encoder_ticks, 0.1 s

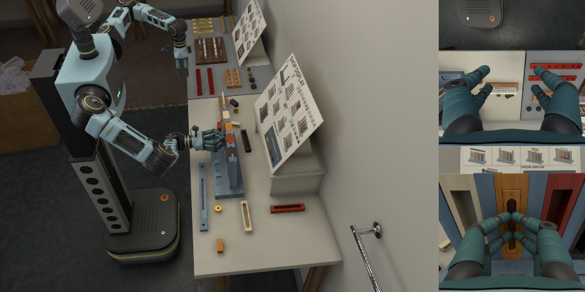R joints 55 24 -117 95 -41 -90 -148, 505 -77 133, 100 1 -1, 1 -100 0, 0, tips 18 -9 130, 19 7 129, -19 10 130, -19 -7 129. L joints 109 86 -112 130 89 -87 -46, 348 319 242, 0 0 -100, 0 100 0, 69, tips 18 43 131, 19 -43 131, -19 -43 131, -19 43 131. Torso joints 785. Base. Camera 452 -1091 1180, 3 68 -73, 100 -8 -4
2673,2324,717,3126,1579,1018,367,0,18,-9,130,19,7,129,-19,10,130,-19,-7,129,3293,3028,770,3527,3066,1056,1520,69,18,43,131,19,-43,131,-19,-43,131,-19,43,131,785,0,0,2048

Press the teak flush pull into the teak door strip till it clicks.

2677,2320,720,3109,1578,1028,375,0,18,-4,128,19,0,126,-19,0,126,-19,1,126,3291,3023,769,3518,3067,1058,1516,69,18,43,131,19,-43,131,-19,-42,131,-19,43,131,784,0,0,2048
